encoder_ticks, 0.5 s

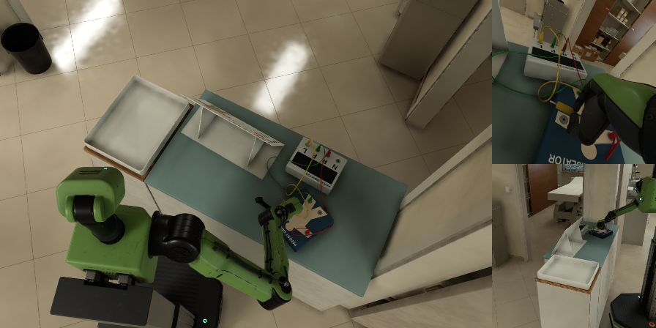R joints -29 50 102 -52 90, 348 -486 910, 15 -1 -99, 59 -80 10, 0, tips 17 36 106, 19 54 108, 6 44 66, -10 42 58. Torso joints 874. Base. Camera -171 -323 2526, 39 1 -92, 11 -99 3
1715,2620,3206,1461,3068,0,17,36,106,19,54,108,6,44,66,-10,42,58,874,0,0,2048

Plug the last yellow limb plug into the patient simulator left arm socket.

1693,2657,3179,1622,2895,0,18,39,105,19,51,106,6,44,66,-10,41,59,874,0,0,2048
